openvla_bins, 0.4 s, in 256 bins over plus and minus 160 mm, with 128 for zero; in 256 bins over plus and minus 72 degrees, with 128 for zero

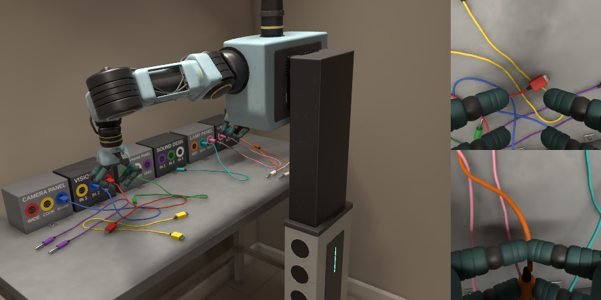R 42 -38 1746, 4 94 33, -72 26 -64, 0, tips 19 -4 107, 19 5 108, -19 11 107, -19 -11 107. L -304 110 1231, 4 94 33, -82 22 -53, 25, tips 19 21 109, 19 -20 109, -19 -20 109, -19 20 109. Base. Camera 641, -4 -94 -33

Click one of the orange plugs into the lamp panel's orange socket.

73 149 117 128 121 126 0 128 128 128 128 128 128 128 128 128 128 128 128 128 128 128 128 128 128 56 128 128 128 128 128 128 128 128 128 128 128 128 128 128 128
